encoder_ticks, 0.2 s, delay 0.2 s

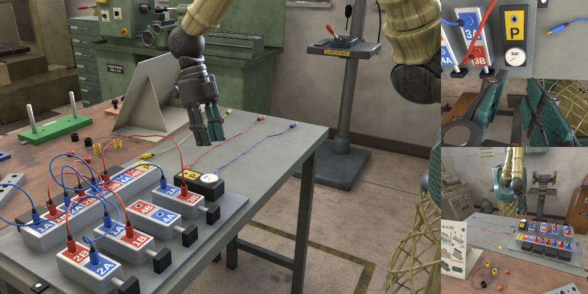R joints 151 9 -43 117 34 -56 22, 514 -516 178, -1 35 -94, -100 -1 1, 32. Torso joints 635. Camera 1036 171 548, -57 -71 -42, -77 63 -1
3764,2151,1564,3378,2432,1411,2295,32,635

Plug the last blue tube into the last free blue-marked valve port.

3785,2271,1521,3357,2472,1336,2318,32,635
